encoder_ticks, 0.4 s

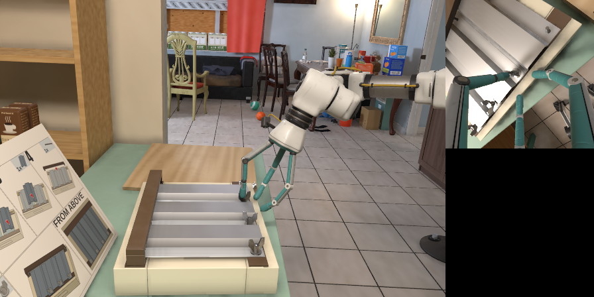R joints 90 29 -87 122 61 -84 -108, 596 41 84, 39 16 -91, -84 -34 -42, 52, tips 0 -29 199, 29 17 199, -29 17 200. Torso joints 260. Base. Camera 517 854 483, 18 -93 -32, -98 -21 4
3078,2379,1053,3440,2746,1087,816,52,0,-29,199,29,17,199,-29,17,200,260,0,0,2048

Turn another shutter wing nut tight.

3076,2389,1055,3434,2746,1092,807,59,0,-41,200,30,17,199,-29,17,200,260,0,0,2048
